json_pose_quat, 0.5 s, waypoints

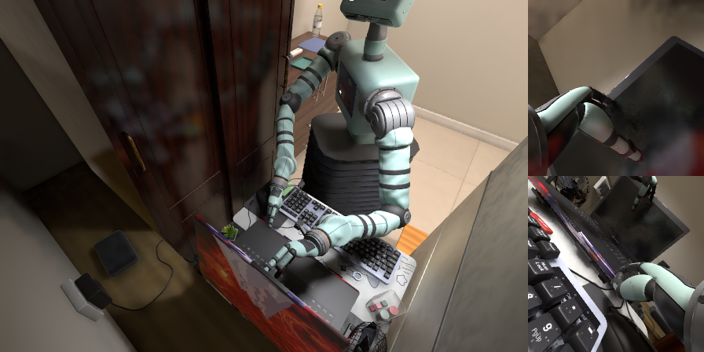R 404 323 22, 21 40 -89, 42 79 45, 0, tips 27 65 80, 25 92 102, 4 34 54. L 445 620 265, 75 51 -42, -35 -24 -91, 61, tips 12 10 103, 12 -90 103, 5 -37 62. Camera 495 842 836, -8 -67 -74, -100 9 2
{"right": {"position": [0.404, 0.323, 0.022], "rotation": [0.054, 0.237, 0.944, 0.224], "gripper": 0.000, "thumb": [0.027, 0.065, 0.080], "index": [0.025, 0.092, 0.102], "middle": [0.004, 0.034, 0.054]}, "left": {"position": [0.445, 0.620, 0.265], "rotation": [0.476, -0.746, 0.392, -0.251], "gripper": 0.061, "thumb": [0.012, 0.010, 0.103], "index": [0.012, -0.090, 0.103], "middle": [0.005, -0.037, 0.062]}}

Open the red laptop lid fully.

{"right": {"position": [0.404, 0.322, 0.018], "rotation": [0.055, 0.237, 0.945, 0.217], "thumb": [0.028, 0.066, 0.080], "index": [0.022, 0.078, 0.105]}, "left": {"position": [0.509, 0.681, 0.264], "rotation": [0.462, -0.789, 0.350, -0.205], "gripper": 0.067, "thumb": [0.012, 0.011, 0.103], "index": [0.012, -0.101, 0.098], "middle": [0.006, -0.037, 0.063]}}
